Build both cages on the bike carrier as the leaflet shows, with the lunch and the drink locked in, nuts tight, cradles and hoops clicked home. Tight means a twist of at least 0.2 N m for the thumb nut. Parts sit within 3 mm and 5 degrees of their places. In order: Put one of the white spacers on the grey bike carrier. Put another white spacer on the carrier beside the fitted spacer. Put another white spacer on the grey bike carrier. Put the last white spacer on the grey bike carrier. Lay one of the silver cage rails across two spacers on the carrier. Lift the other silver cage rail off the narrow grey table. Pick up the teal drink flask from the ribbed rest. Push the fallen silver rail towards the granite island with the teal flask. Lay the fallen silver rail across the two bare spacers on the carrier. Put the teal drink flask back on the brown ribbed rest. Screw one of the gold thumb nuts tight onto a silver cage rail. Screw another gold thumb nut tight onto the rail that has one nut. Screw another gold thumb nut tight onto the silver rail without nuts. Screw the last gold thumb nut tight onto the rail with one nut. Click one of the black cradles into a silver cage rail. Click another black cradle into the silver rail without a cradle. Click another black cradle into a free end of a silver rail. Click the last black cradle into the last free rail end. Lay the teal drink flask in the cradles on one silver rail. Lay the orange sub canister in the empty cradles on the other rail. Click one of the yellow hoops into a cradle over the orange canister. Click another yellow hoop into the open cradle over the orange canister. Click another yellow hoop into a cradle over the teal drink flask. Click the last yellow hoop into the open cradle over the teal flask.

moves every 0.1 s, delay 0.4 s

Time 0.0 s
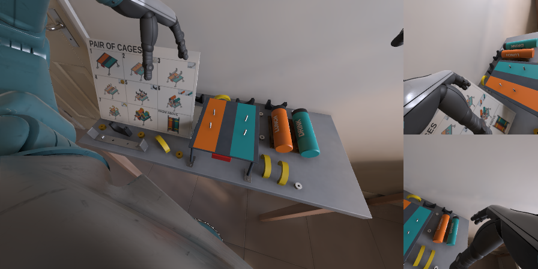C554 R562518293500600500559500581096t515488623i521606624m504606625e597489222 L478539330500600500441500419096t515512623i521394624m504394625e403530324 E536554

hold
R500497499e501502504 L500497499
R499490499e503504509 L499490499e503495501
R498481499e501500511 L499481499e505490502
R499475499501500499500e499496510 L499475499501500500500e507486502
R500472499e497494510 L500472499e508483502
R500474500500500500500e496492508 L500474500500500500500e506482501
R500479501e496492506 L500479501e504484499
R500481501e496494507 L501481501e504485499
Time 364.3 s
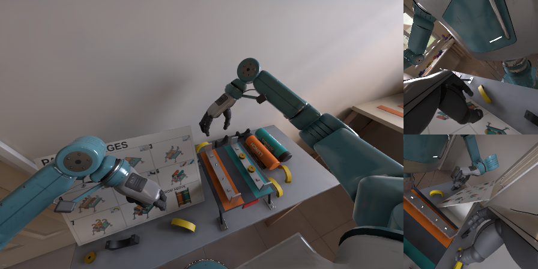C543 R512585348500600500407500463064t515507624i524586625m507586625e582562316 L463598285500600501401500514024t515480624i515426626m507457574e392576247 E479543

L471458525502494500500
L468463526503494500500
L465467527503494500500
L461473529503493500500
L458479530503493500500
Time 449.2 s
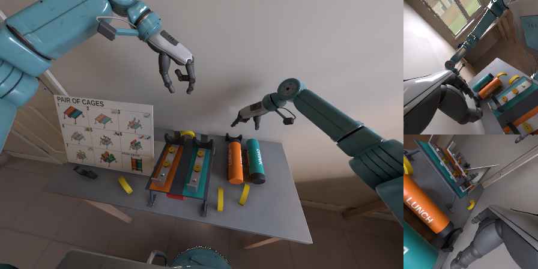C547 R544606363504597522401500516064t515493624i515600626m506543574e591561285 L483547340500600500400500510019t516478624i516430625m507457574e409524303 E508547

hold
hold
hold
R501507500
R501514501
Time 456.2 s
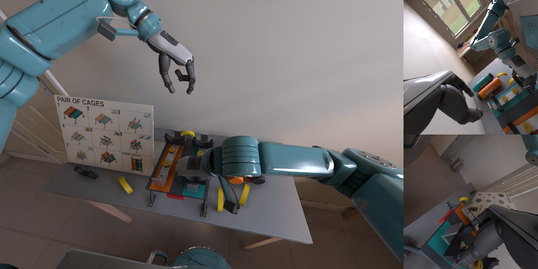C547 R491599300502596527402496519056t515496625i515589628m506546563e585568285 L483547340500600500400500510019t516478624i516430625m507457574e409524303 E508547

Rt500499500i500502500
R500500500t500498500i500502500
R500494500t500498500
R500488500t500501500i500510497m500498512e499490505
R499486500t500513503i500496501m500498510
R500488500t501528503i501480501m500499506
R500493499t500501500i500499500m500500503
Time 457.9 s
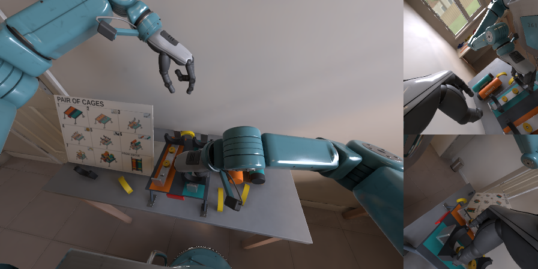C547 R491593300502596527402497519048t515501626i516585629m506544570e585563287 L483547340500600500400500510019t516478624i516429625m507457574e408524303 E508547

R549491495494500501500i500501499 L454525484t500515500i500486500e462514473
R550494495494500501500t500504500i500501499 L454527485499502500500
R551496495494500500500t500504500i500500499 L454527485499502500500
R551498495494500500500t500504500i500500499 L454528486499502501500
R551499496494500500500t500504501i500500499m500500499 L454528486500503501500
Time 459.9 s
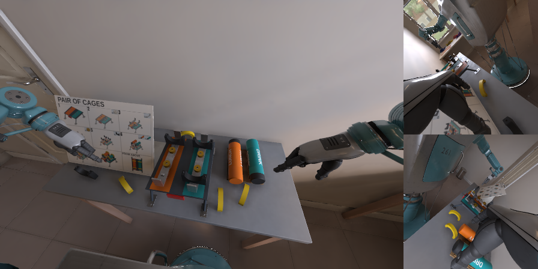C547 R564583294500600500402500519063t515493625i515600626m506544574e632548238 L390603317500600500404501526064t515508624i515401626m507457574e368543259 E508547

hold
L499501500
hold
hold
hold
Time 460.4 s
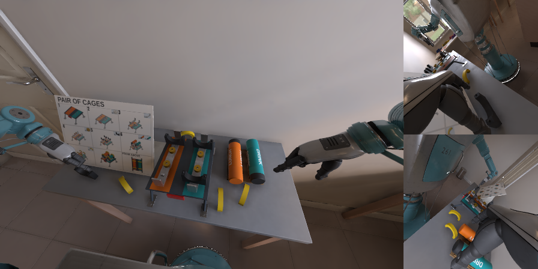C547 R564583294500600500402500519063t515494625i515600626m506544574e632548238 L376617317500600500404500529064t515508624i515401626m507457574e370547264 E508547

hold
R499501500
hold
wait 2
L501507500
L501514499
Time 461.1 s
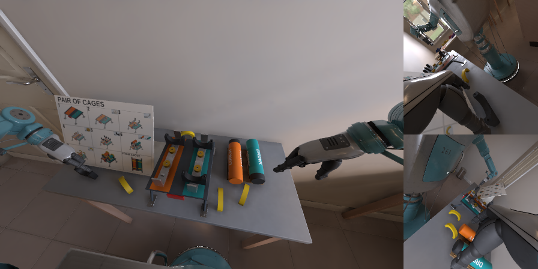C547 R564583294500600500402500519063t515494625i515600626m506544574e632548238 L376617317500600500404500529064t515508624i515401626m507457574e369547264 E508547

L501518499
L500518500t500497500i501500500
L500514500t500495501i500502500
L500509500t501483503i501513503m500500498
Lt500499500i500499499m500500501
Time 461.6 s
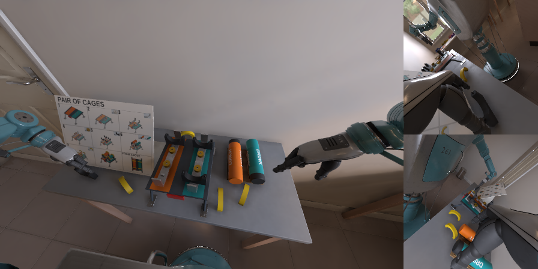C547 R564583294500600500402500519063t515494625i515600626m506544574e632548238 L377622317500600500404500529064t515508624i515401626m507457574e370548265 E508547

L500501500t500487501i500508501m500500499
R500500500 Lt501472500i501522501m500500497
Lt502461499i502533500
Lm500500497
Lt502461498i502531499m500500497
Li501530499m500500497
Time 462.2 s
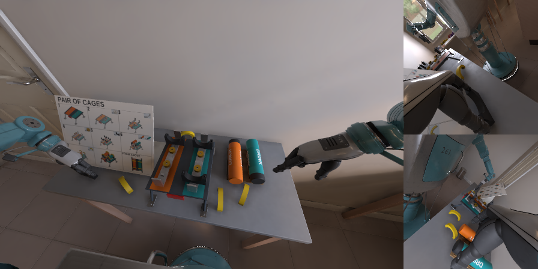C547 R564583294500600500402500519063t515494625i515600626m506544574e632548238 L377626317500600500404500529055t515502625i515407627m507457573e371550266 E508547

Li501529499m500500497
hold
L500500500i501529499m500500497
L504491500500499501500
L510481499
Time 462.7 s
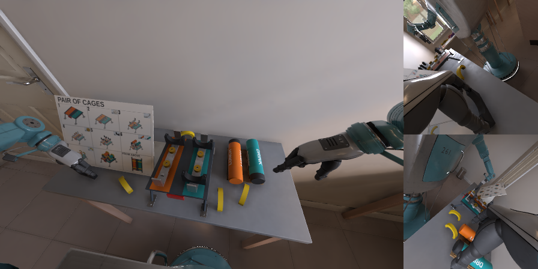C547 R564583294500600500402500519063t515494625i515600626m506544574e632548238 L377626317501600500404500529054t515503625i516410628m507457567e371550266 E508547

L522472497500498500500i502529499m500499498
L533469495
L541470495500498500500
L544473495500498499500
L546477494
L547480494499498499500
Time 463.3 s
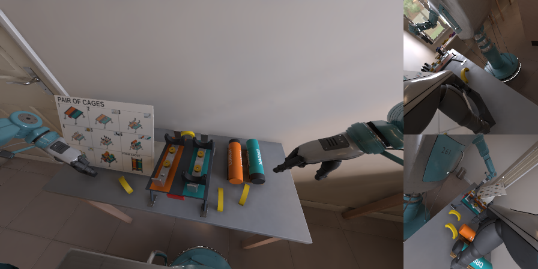C547 R564583294500600500402500519063t515494625i515600626m506544574e632548238 L384617316500600500404500527054t515503625i515411628m507456564e368545260 E508547

L548482494
L548484493500499499500
L549485493500499499500
L549487493500498499500
L550489493500498499500
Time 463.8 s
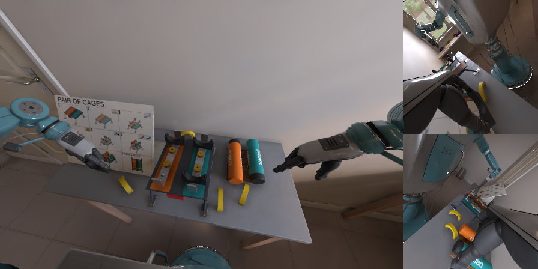C547 R564583294500600500402500519063t515494625i515600626m506544574e632548238 L408604313500600500403500523055t515503625i516411628m507456563e367542257 E508547

L550491493e507503519
L550492493500499499500
L550494492500498500500
L550496491
L547498492500498499500
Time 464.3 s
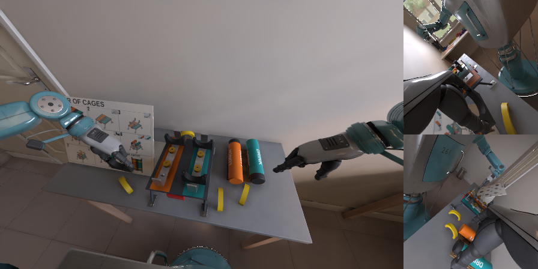C547 R564583294500600500402500519063t515494625i515600626m506544574e632548238 L434597310500600500402500521055t515503625i516411628m507456563e369544264 E508547

L537501493
L525504495
L513504497
hold
hold
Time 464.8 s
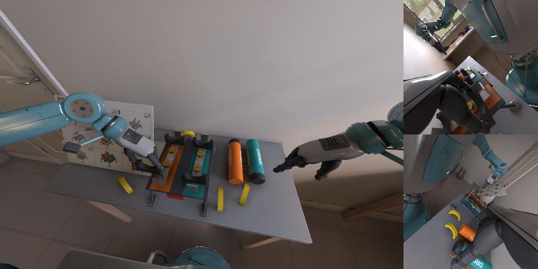C547 R564583294500600500402500519063t515494625i515600626m506544574e632548238 L460594306500600500402500518055t515503625i516411628m507456563e377547278 E508547

hold
hold
hold
L499500501
hold
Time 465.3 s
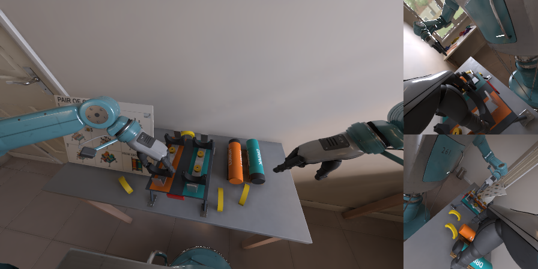C547 R564583294500600500402500519063t515494625i515600626m506544574e632548238 L465596305501600500402501518055t515503625i516411628m507456563e378549280 E508547

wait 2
L500503500501499500500
L501506500t503460498i501528499m500499499
L501506500500499499500
L500505500
L500505500
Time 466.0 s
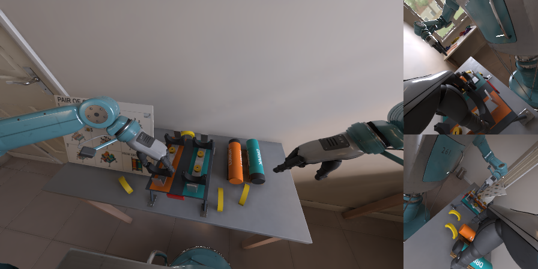C547 R564583294500600500402500519063t515494625i515600626m506544574e632548238 L465596305501600500402501517055t515503625i516411628m507456563e378549279 E508547

L500507500
L500509500
L499509500
L499512500500500501500
L499514501t501461499i502530499
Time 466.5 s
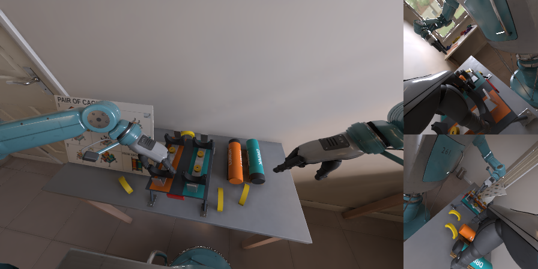C547 R564583294500600500402500519063t515494625i515600626m506544574e632548238 L465599305502600500401502516055t516503625i516411628m507455562e378550279 E508547

hold
L498514501
hold
hold
L498510500e500499500
L498505500
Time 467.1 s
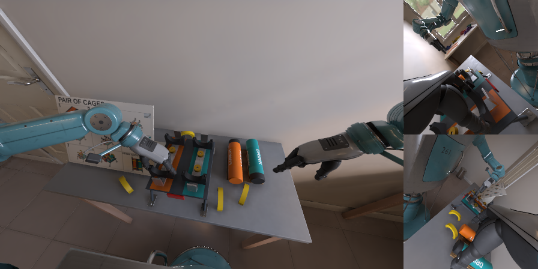C547 R564583294500600500402500519063t515494625i515600626m506544574e632548239 L466600306502600501401502516056t516504625i516412628m507455562e378550280 E508547

L498501501
L498497500
hold
hold
hold
L499497501
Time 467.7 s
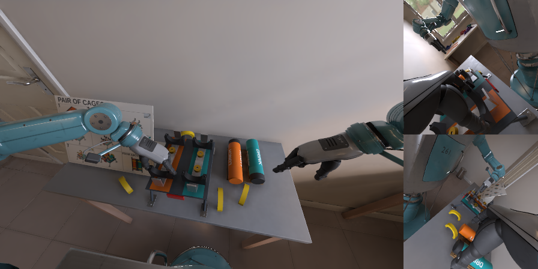C547 R564583294500600500402500519063t515494625i515600626m506544574e631548238 L465600305502600500401501516056t516504625i516411628m507455562e378549279 E508547

Lt500470501i500522500
L499498501t500490501i500507501
L499499500t500501500i500499500
L499500501t500501500i500499500
Lt500502500i500498500
Lt500502500i500498500
L500499500t500504500
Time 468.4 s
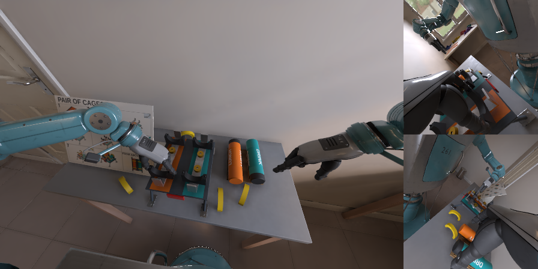C547 R564583294500600500402500519063t515494625i515600626m506544574e632548238 L465600305501600500401501516057t516504625i516410628m507455562e378549279 E508547

L499494500
L500488499t499499500i499492498m500502512
L500486499t499493501i499496499
L500488500t499498500i499494498m499500508
L500493501m499499504
L500498500t500502500
